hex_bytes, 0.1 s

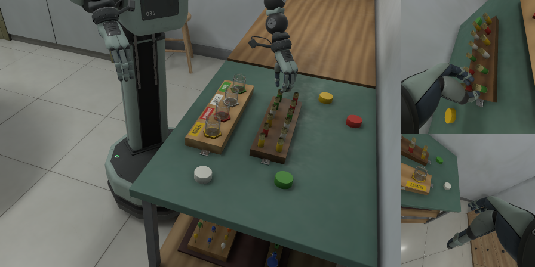R -191 435 839, 0 100 0, 48 0 -88, 81, tips 13 -10 103, 18 89 104, 3 90 105, -11 90 102. L 281 588 1026, 0 100 1, -41 -1 91, 23, tips 13 -21 104, 20 -56 106, 5 -57 105, -9 -34 55. Base. Camera 667, 2 61 79, 100 -3 0

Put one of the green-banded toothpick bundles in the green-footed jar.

8008008008008008000008008008008008008008008008008008008007FF7FF82180E80380CD0E800800800800817800800815800800800800800800800
